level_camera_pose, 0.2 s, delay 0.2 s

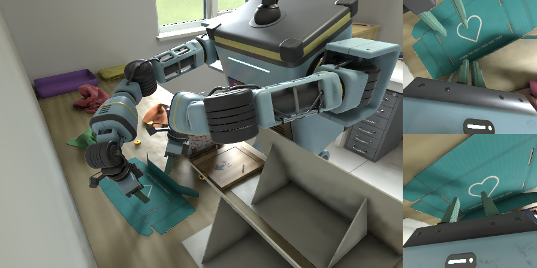R -210 602 606, 30 92 24, -47 -8 88, 50. L -131 564 671, -31 94 -17, -1 17 99, 9. Base. Camera 1434, -2 54 84, 100 4 0
R447651402530592524453492588050 L467641418469594483499517599009 B500500500

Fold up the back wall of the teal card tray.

R441649397521596517479488597022 L465642416468593482484513598017
